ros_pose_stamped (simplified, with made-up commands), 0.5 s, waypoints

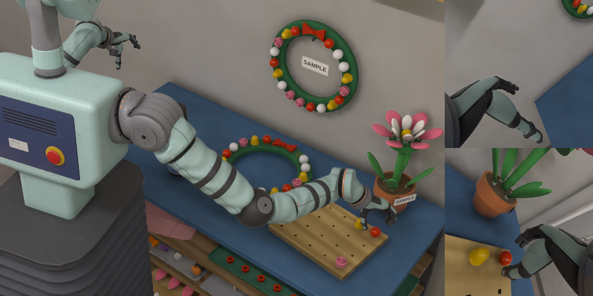R 381 -709 751, -2 -14 -99, 56 -82 11, 51, tips 13 7 105, 19 70 105, 5 71 105. L 570 146 970, 25 -5 -97, -95 16 -26, 81, tips 13 10 103, 18 -89 104, 3 -90 105. Base. Camera -930 -814 2021, 72 31 -63, 39 -92 0
right_pose: {position: {x: 0.3807, y: -0.7087, z: 0.7512}, orientation: {x: 0.954, y: 0.291, z: -0.029, w: 0.066}}
right_gripper: {position: 0.0508}
right_thumb: {thumb_x: 0.0128, thumb_y: 0.0073, thumb_z: 0.1046}
right_index: {index_x: 0.0194, index_y: 0.0704, index_z: 0.1050}
right_middle: {middle_x: 0.0053, middle_y: 0.0710, middle_z: 0.1054}
left_pose: {position: {x: 0.5700, y: 0.1457, z: 0.9699}, orientation: {x: -0.639, y: 0.758, z: -0.100, w: 0.083}}
left_gripper: {position: 0.0806}
left_thumb: {thumb_x: 0.0127, thumb_y: 0.0103, thumb_z: 0.1033}
left_index: {index_x: 0.0178, index_y: -0.0890, index_z: 0.1043}
left_middle: {middle_x: 0.0035, middle_y: -0.0895, middle_z: 0.1053}
base: {forward: 0.0000, left: 0.0000, turn_left: 0.000}

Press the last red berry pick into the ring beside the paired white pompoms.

right_pose: {position: {x: 0.3808, y: -0.7095, z: 0.7355}, orientation: {x: 0.954, y: 0.292, z: -0.029, w: 0.067}}
right_gripper: {position: 0.0410}
right_thumb: {thumb_x: 0.0128, thumb_y: 0.0125, thumb_z: 0.1046}
right_index: {index_x: 0.0200, index_y: 0.0651, index_z: 0.1050}
right_middle: {middle_x: 0.0053, middle_y: 0.0658, middle_z: 0.1054}
left_pose: {position: {x: 0.5702, y: 0.1462, z: 0.9701}, orientation: {x: -0.639, y: 0.758, z: -0.101, w: 0.083}}
base: {forward: 0.0000, left: 0.0002, turn_left: 0.001}
